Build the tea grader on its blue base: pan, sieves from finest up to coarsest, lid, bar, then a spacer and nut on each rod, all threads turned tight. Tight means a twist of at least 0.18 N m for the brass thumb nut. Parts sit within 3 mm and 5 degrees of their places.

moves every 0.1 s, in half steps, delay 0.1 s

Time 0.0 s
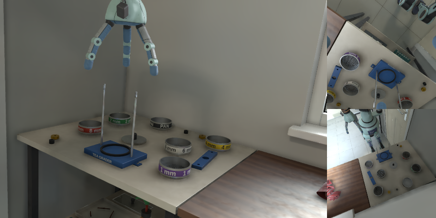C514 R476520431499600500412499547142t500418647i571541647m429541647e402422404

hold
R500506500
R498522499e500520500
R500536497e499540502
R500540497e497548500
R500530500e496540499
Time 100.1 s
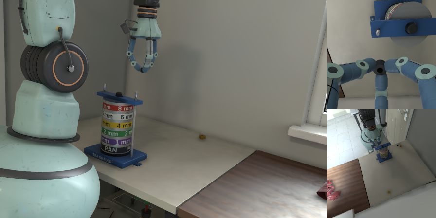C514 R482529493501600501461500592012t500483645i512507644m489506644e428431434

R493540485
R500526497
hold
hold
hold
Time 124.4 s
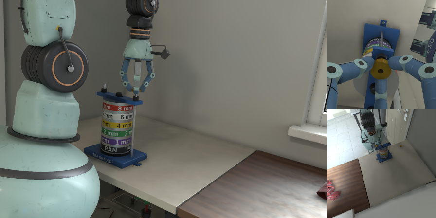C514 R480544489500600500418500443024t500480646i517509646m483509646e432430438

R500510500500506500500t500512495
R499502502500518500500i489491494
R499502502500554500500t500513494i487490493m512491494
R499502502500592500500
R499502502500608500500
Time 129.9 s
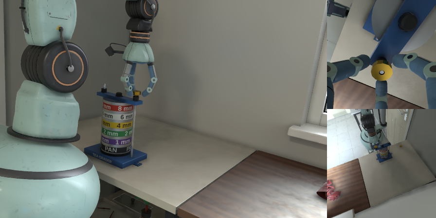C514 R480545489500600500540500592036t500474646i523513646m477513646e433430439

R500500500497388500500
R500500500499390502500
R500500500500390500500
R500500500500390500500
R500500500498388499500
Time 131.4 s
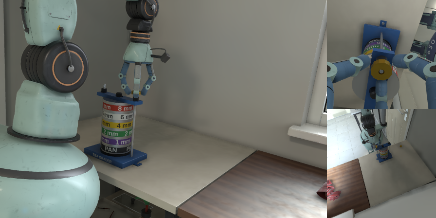C514 R481546490500600500418500443036t500474646i523513647m477513646e433430440

R500500500500504500500t500504500i496498500m504498500
R500500500500506500500
R500500500500506500500t500504500i496498500
R501500498500514500500t500504500i496498500m504498500
R501500498500548500500t500502500i496498500m504498500
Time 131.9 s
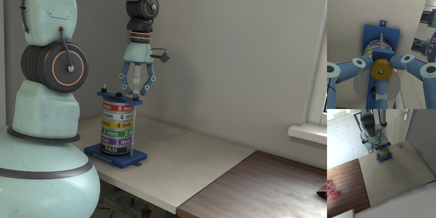C514 R481546489500600500414500449027t500478647i519511647m481511646e433430440

R500500500500584500500t500499500i496498500m504498500
R500500500500600500500t500503499i496498498m503497498
R500502500500604500500t500509497i490495495m509494495
R500502500500604500500t500513494i484492491m515491491
R500500500500606500500t500512494i484491491m516490491
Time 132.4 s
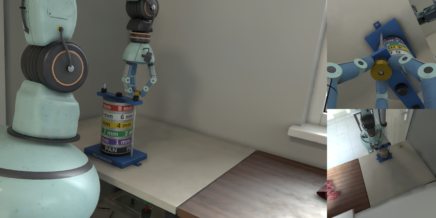C514 R481546489500600500410500543023t500481646i517509646m483511646e433430440

R500500500500604500500
R502500501502604501500t500511495i484493491
R502498501503602500500i484493492
R500498500500604500500
R500500500500606500500
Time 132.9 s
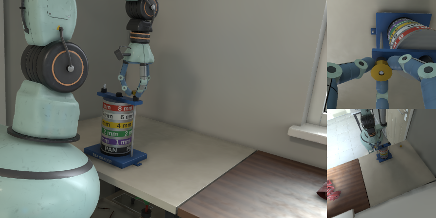C514 R480546489500600500475500597023t500481646i517508646m484511646e433430440

R502500501500604500500
R500498500502604501500
R500498500502604501500i483494492
R501500498500606500500
R501500498500604500500
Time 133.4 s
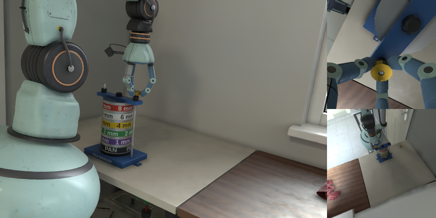C514 R480546489500600500567500575023t500481646i517509646m484511646e433430440

R500500500500604500500
R501500498500604500500
R501498498501604498500
R501498498503604500500
R501500498502602501500
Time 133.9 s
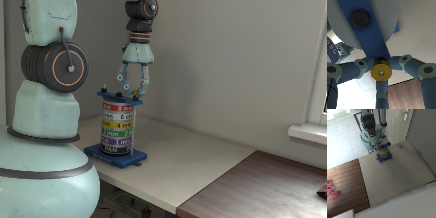C514 R481546490500600500599500486023t500481646i517509646m484511646e433430440

R501500498500602500500
R500500500500604500500
R498500499500606500500i483495492
R500498497500604500500
R498498499500602500500
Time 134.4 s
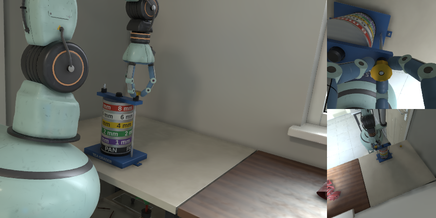C514 R481546490500600499544499410023t500481646i517509646m483511646e433430440

R498500499503604500500
R498500499503604500500
R498498499500606500500
R500500500500596500500
R500500500500560500500
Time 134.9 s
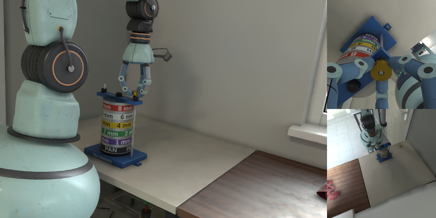C514 R481546489500600500453500412023t500481646i517509646m483511646e433430440

R498498499500522500500
hold
hold
R499500502500496500500t500509496i487496494m512493494
R499500502500494500500t500503499i495499498m504498498
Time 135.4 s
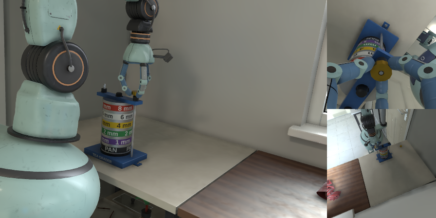C514 R481546489500600500445500417023t500481646i517509646m483510646e433430440

R500498500500494500500t500499500i501500500m499500500
R498500499500486500500t500497500i503501500m497501500
R498500499500452500500t500496500i504502500m497502500
R500500500500416500500
R500500500500398500500t500498500
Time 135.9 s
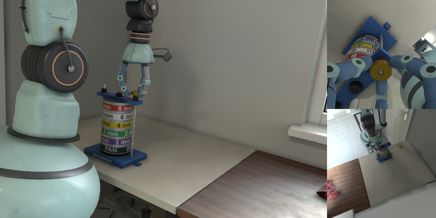C514 R481546489500600500477500403031t500476646i521511646m480512646e433430440

R500500500498396499500i502501500m498501500
R500500500498396499500t500499500i501501500
R500500500500396500500t500499500i501501500
R500500500500396500500
R500500500500394500500
